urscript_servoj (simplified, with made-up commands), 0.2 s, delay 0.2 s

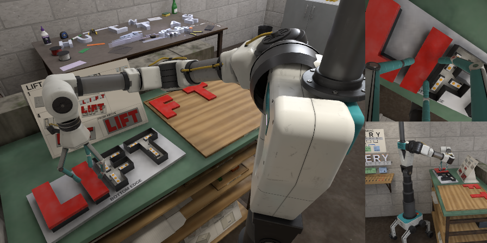R joints 63 28 -62 83 -116 100 -12, 561 -83 930, 0 0 -100, -53 -85 0, 62, tips 0 -37 199, 33 19 200, -33 19 199. Torso joints 434. Base. Camera 98 352 1549, 23 -76 -60, -96 -27 -3
servoj([1.0963, 0.4974, -1.0756, 1.4558, -2.0327, 1.7494, -0.2023])
rq_move(165)
set_thumb([0.000, -0.037, 0.199])
set_index([0.033, 0.019, 0.200])
set_middle([-0.033, 0.019, 0.199])
set_torso([0.434])
set_base([0.000, 0.000, 0.0000])

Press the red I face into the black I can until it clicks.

servoj([1.0977, 0.4847, -1.0768, 1.4413, -2.0363, 1.7467, -0.1955])
rq_move(186)
set_thumb([0.000, -0.028, 0.199])
set_index([0.025, 0.014, 0.200])
set_middle([-0.027, 0.016, 0.199])
set_base([0.000, 0.000, -0.0002])
